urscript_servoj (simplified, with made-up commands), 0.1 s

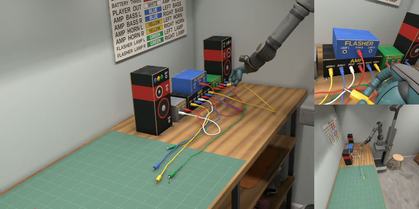R joints -28 10 -1 132 89 -25 -15, 474 137 139, 34 38 -86, 71 -70 -3, 2, tips 15 28 90, 16 47 92, 6 38 53. Torso joints 547. Base. Camera -145 1584 664, 54 -77 -35, -83 -55 -7
servoj([-0.4809, 0.1736, -0.0214, 2.2982, 1.5461, -0.4297, -0.2668])
rq_move(247)
set_thumb([0.015, 0.028, 0.090])
set_index([0.016, 0.047, 0.092])
set_middle([0.006, 0.038, 0.053])
set_torso([0.547])
set_base([0.000, 0.000, 0.0000])

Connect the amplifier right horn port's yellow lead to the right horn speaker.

servoj([-0.3803, 0.1517, -0.0923, 2.2689, 1.6884, -0.4154, -0.4258])
rq_move(255)
set_thumb([0.015, 0.032, 0.088])
set_index([0.016, 0.043, 0.090])
set_middle([0.006, 0.038, 0.054])
